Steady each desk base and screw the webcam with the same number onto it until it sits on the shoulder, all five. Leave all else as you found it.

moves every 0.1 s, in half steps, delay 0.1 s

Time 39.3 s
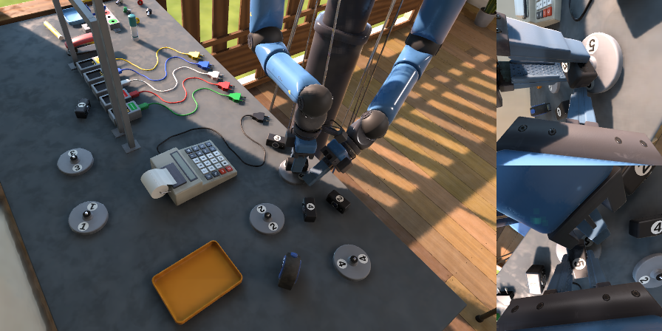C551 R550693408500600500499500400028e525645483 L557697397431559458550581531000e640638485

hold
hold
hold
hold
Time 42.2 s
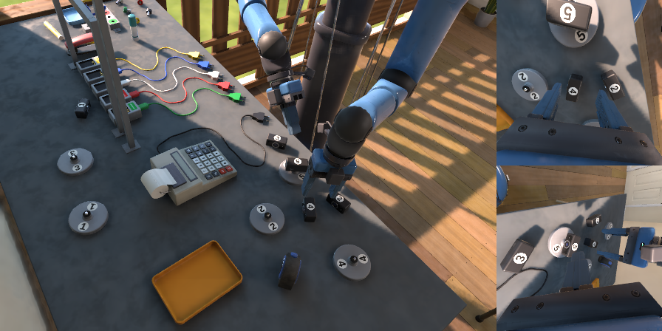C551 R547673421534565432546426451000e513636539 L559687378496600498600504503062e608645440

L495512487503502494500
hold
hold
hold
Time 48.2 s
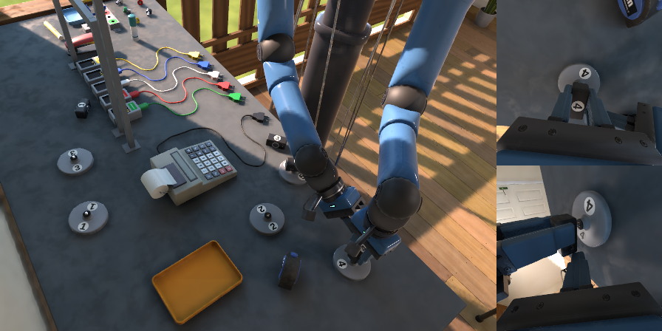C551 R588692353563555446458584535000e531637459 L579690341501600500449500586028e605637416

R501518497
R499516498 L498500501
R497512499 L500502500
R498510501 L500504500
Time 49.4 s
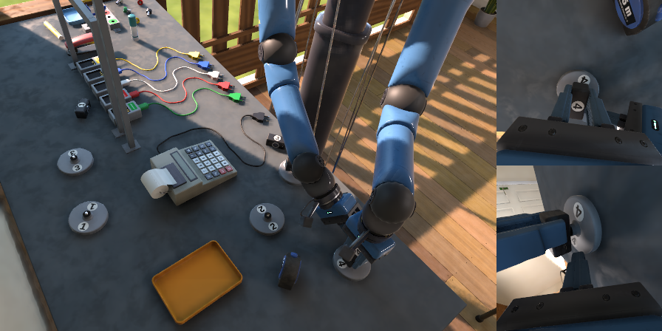C551 R588697352564554445458584535000e531636456 L577692340500600500449500586028e605637415

hold
R500516500 L499504507500548500500
R500518500 L498502513500598500500
R500520500 L499502514502614499500
L502504512504616498500
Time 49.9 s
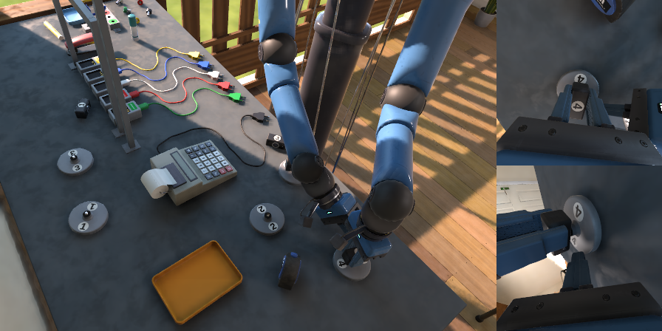C551 R588697352564554445459584534000e531636456 L577692342500600499494501600028e605638417

L505504513504616500500
L507502512503616501500
L510502510502618499500
L511502508502618499500
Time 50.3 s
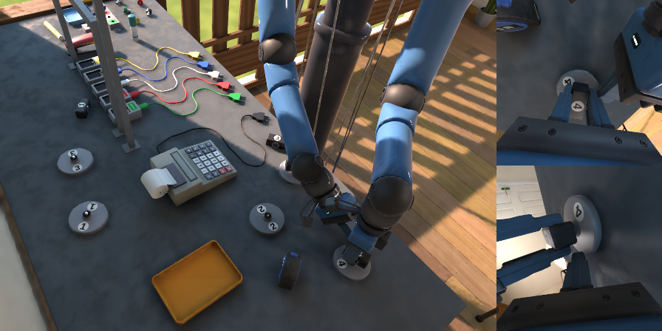C551 R588697352564553445459585534000e531636456 L578692344500600499574501567028e606639420

L514502504504616498500
L513502502504616498500
L513502499502616499500
L514502497502616499500
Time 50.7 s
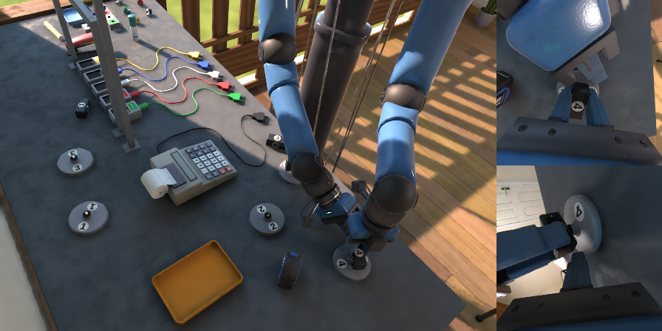C551 R588697352564553445459585534000e531636456 L581692345500600499599500484028e607640420

L512502493502618499500
L511502492504618498500
L508502489502616499500
L506500490502616499500
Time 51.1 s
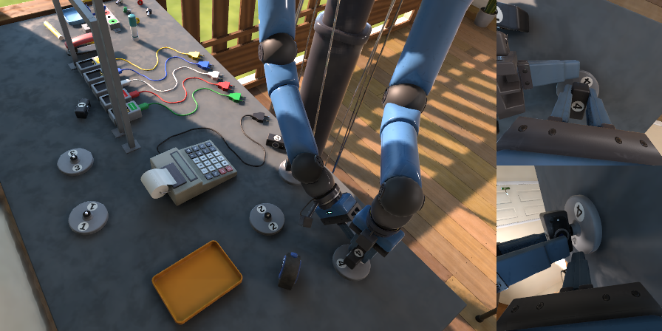C551 R588697352564553445459585534000e531636456 L583692343500600499540499408028e608639419

L502500487502618499500
L500502488502618499500
L496500489502616499500
L494500489501616497500
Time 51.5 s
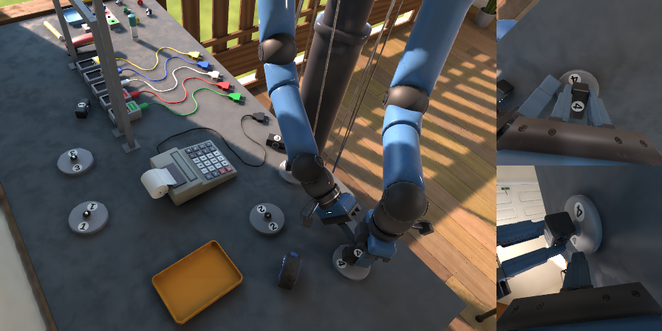C551 R588697352564553445459585534000e531636456 L583692341499600499464499407028e607638416

L492500493502618499500
L490500494502618499500
L489502497502618499500
L490502499502610499500
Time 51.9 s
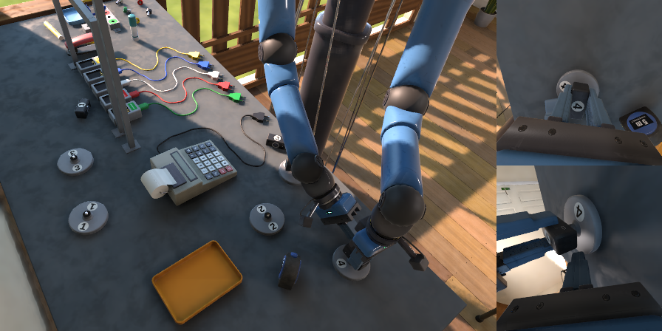C551 R588697352564553445459585534000e531636456 L581692339500600499402500481028e606637414

L494500501502568499500
hold
L501502502502504499500
hold
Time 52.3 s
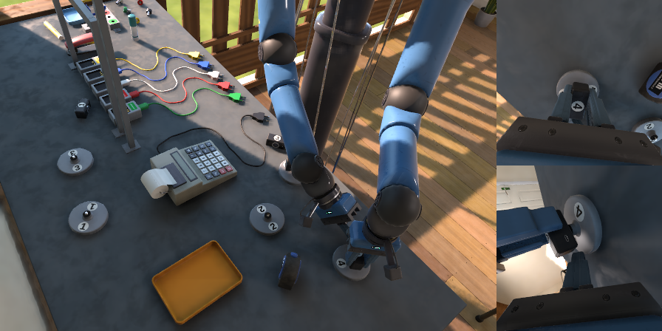C551 R588697352564553445459585534000e531636456 L580692339500600499401500511028e605637415

L501502497500500500500
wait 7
L500502496500500500526
hold
hold
hold
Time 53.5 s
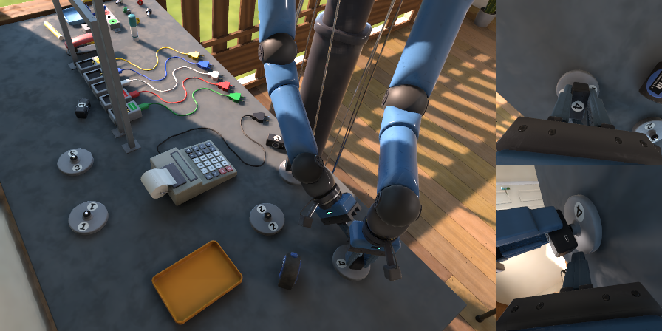C551 R588697352564553445459585534000e531636456 L580692339500600499401500511033e605637414

hold
hold
hold
L503486505502468499500
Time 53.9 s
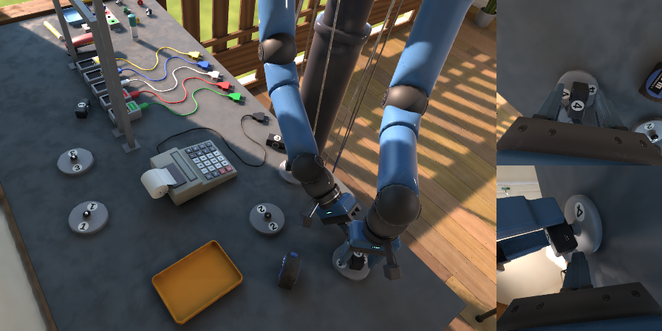C551 R588697352564553445459585534000e531636456 L579692339500600499401500511054e605637414

L504462520504420500500
L503464519503392501500
L503486505500386500500
L501500497502384499500
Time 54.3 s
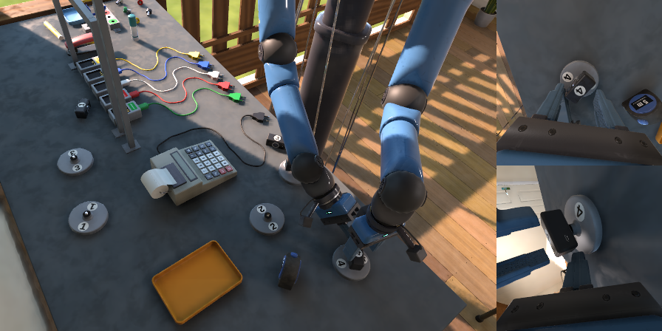C551 R588697352564553445459585534000e531636455 L580685343500600499419500441054e606638417

L502502495502384499500
L502502495500384500500
L501502497500384500500
L501504497500384500500
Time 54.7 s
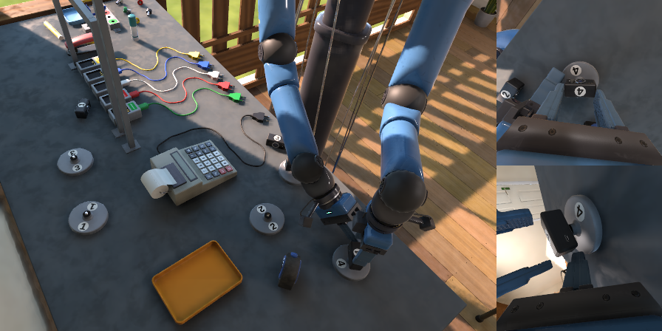C551 R588697352564553445459585534000e531636456 L580685342500600500495500400054e606638417

L502504495500384500500
L502502495501384502500
L501502497501382502500
L501502497500384500500
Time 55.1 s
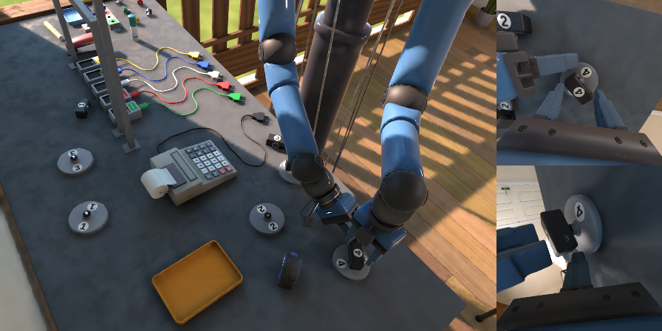C551 R588697352564553445459585534000e531636456 L580685342500600500576500435054e606638417

L501504497500384500500
L500504496500384500500
L500502496503384501500
L500502496501384502500
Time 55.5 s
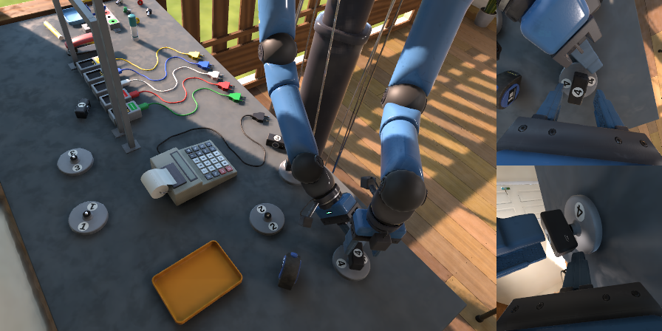C551 R588697352564553445459585534000e531636456 L580685343500600500598500518054e606638417

L501502497500384500500
L501502497500384500500
L500502496500384500500
L500504496500384500500
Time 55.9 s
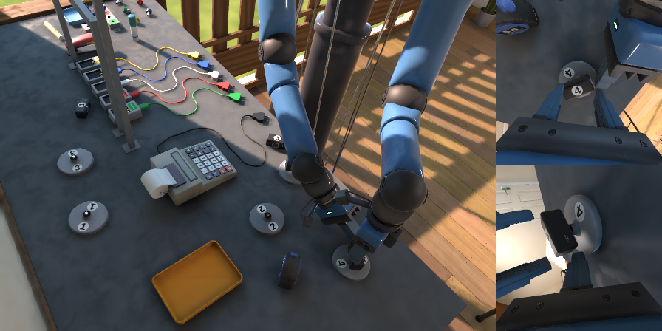C551 R588697352564553445459585534000e531636456 L580685343500600500547500588054e606638417

L500504496500384500500
L501502497500384500500
L500502496500384500500
L500506496501384502500
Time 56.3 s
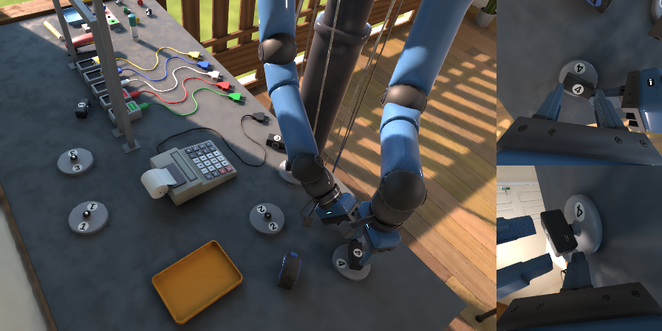C551 R588697352564553445459585534000e531636456 L580685343500600500450500587054e606638417

L500510496501384502500
L500522496500414500500
L500538496500462500460
L501536497500492500460
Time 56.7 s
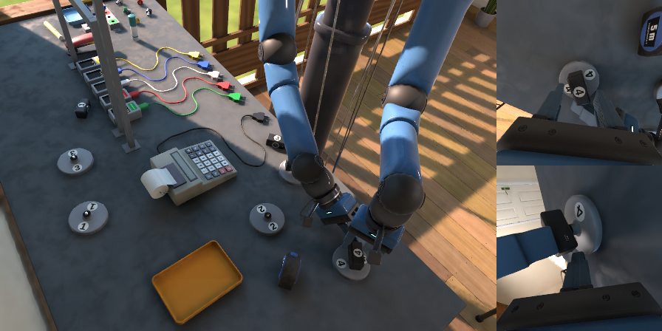C551 R588697352564553445459584534000e531636456 L580690342500600500414500552054e606638417

L501518497500500500460
hold
hold
L502502495502500499460
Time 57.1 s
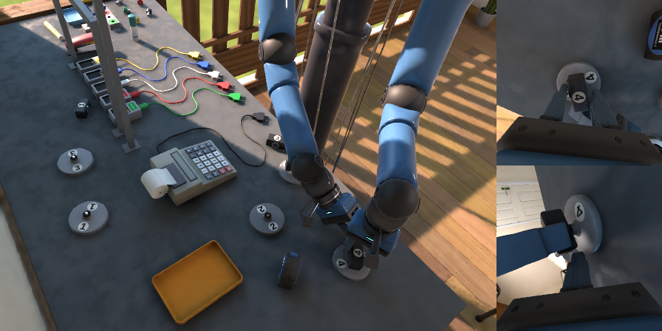C551 R588697352564553445459585534000e531636455 L580692343500600499414500551029e606638418

L500502496502502499471
hold
L501502497500500500500
hold
hold
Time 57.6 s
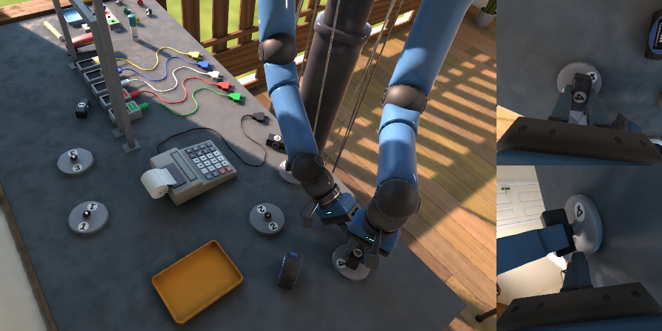C551 R588697352564553445459585534000e531636456 L580692343500600500415500552028e606638418

L502502499500550500500
L504500500500600500500
L504500498502616499500
L504500498504616498500
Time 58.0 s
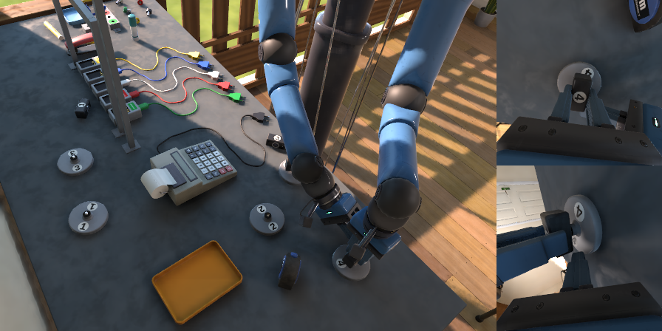C551 R588697352564553445459585534000e531636456 L581692342500600499459501591028e607639418

L502500499502616499500
L502500499502618499500
L501502497502618499500
L501502497504618498500
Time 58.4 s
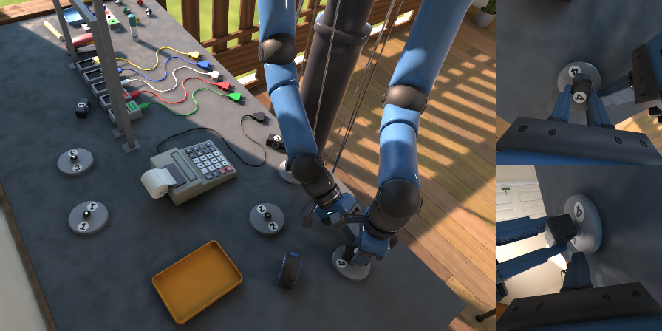C551 R588697352564553445459585534000e531636456 L581692342500600499545501589028e607638417

L499502498504618498500
L499500498502618499500
L500500500502618499500
L498502501502618499500
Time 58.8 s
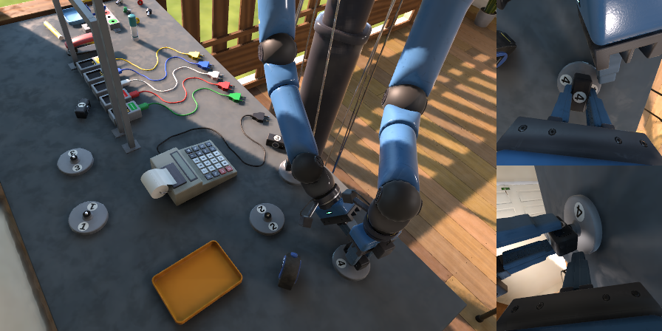C551 R588697352564553445459585534000e531636456 L580692341499600499600501509028e606638417

L498502501504618498500
L498502501504618498500
L499502503502618499500
L499500503502618499500
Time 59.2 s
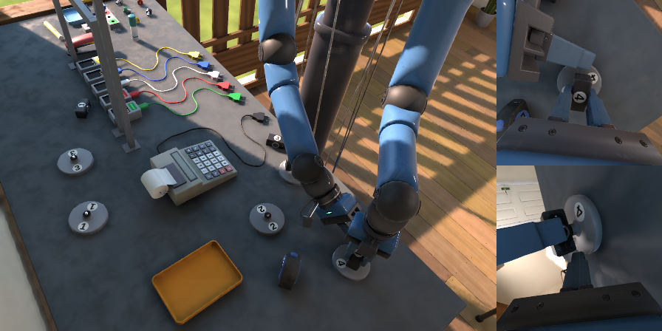C551 R588697352564553445459585534000e531636456 L580692341499600499576500435028e606638417

L499502503502616499500
L500502504504616498500
L500502504502618499500
L502502504502618499500
